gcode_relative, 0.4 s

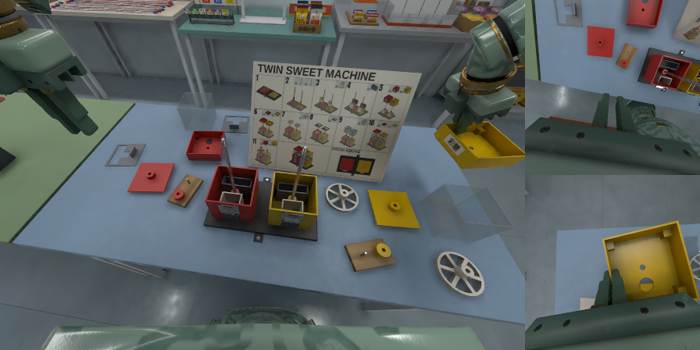R 541 -475 190, 3 -42 -91, -100 -7 0, 2. L 415 286 301, -1 0 -100, -14 -99 0, 14. Base. Head 0 54. Camera 176 0 497, 59 0 -81, 0 -100 0

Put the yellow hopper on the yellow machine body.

T1 G91 G1 X-22.6 Y104.9 Z35.9 A0.6 B0.0 C20.5 S0.0
